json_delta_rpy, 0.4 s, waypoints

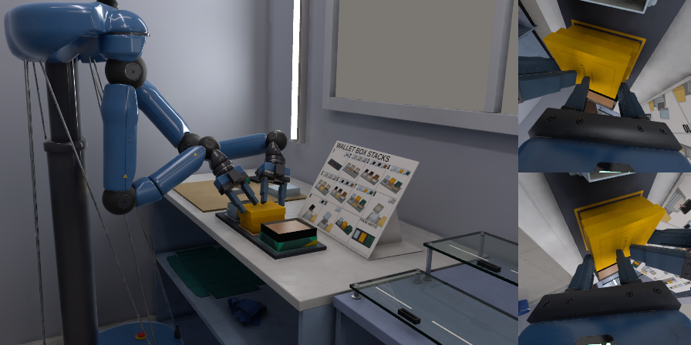R 430 -221 90, 49 -42 -76, 86 35 36, 42. L 515 -203 92, -21 -57 -79, 95 7 -30, 52. Base. Camera 95 -1645 513, 25 95 -21, 97 -25 1

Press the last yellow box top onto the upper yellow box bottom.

{"right": {"position": {"x": 11.2, "y": -5.7, "z": -9.6}, "rotation": {"roll": 1.8, "pitch": -0.7, "yaw": 0.2}, "grip": 0.43}, "left": {"position": {"x": 3.9, "y": -7.9, "z": -11.3}, "rotation": {"roll": 1.9, "pitch": 0.8, "yaw": -0.2}, "grip": 0.54}}
